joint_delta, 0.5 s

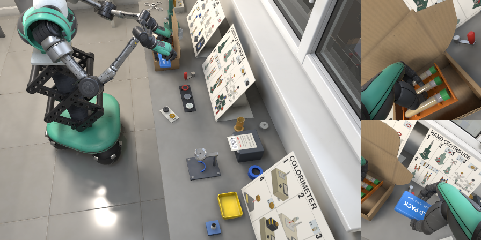R joints 40 37 -12 109 41 -90 27, 563 -242 941, 0 17 -99, 100 0 0, 51, tips 16 14 124, 24 80 126, 6 80 126, -10 43 56, -22 41 51. L joints 56 6 -51 84 12 -86 50, 592 -30 844, 1 0 -100, -100 0 -1, 3, tips 15 -33 123, 16 -58 125, 7 -45 63, -10 -42 56, -22 -42 51. Torso joints 220. Base. Camera 463 -1426 1933, 9 61 -78, 99 -16 -1

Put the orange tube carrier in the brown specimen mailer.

R500500500500500500500485t501518497i499492499m500491498r500500500l501499501 L461498481452468575516497t504480493i504521491m500500500r500499499l501500500 B500500500
